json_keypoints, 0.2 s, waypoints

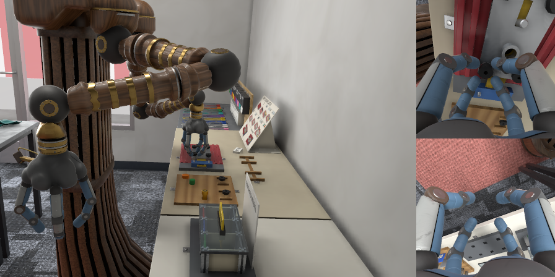R 48 -720 198, 0 0 -100, 94 34 0, 60, tips 0 -40 179, 40 0 179, 0 40 179, -40 0 179. L 367 227 61, 0 0 -100, 53 85 0, 37, tips 0 28 179, 29 0 178, 0 -28 179, -29 0 179. Base. Camera 349 -1459 644, 5 96 -29, 100 -3 5
{"right": {"points": [47.7, -720.5, 318.4, 10.4, -734.1, 198.4, 85.3, -706.7, 198.5], "thumb": [0.0, -39.8, 178.7], "index": [39.6, 0.0, 178.8], "middle": [0.0, 39.6, 178.8], "ring": [-39.7, 0.0, 178.8]}, "left": {"points": [367.0, 226.9, 181.1, 382.5, 250.8, 61.1, 352.0, 202.4, 61.1], "thumb": [0.0, 28.4, 179.0], "index": [28.8, 0.2, 178.4], "middle": [0.4, -28.4, 179.1], "ring": [-28.5, -0.4, 179.2]}, "base": [0.0, 0.0, 0.000]}

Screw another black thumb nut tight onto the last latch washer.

{"right": {"points": [47.4, -720.8, 318.3, 10.2, -734.3, 198.3, 85.0, -707.0, 198.4], "thumb": [0.0, -39.4, 179.0], "index": [39.6, 0.0, 179.4], "middle": [0.0, 39.6, 179.4], "ring": [-39.6, 0.0, 179.4]}, "left": {"points": [366.9, 226.7, 181.9, 379.0, 252.4, 61.9, 355.3, 200.8, 61.9], "thumb": [0.0, 27.7, 178.2], "index": [28.5, 0.3, 178.4], "middle": [0.3, -28.1, 178.5], "ring": [-28.1, -0.4, 178.7]}, "base": [0.0, 0.1, 0.000]}
